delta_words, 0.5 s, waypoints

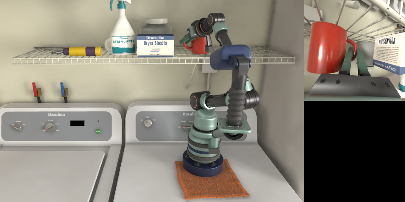R 143 138 1125, -36 42 83, -92 2 -40, 14. Camera 649, 0 35 94, 100 1 0

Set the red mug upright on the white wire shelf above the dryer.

R right 19 up 18 near 42
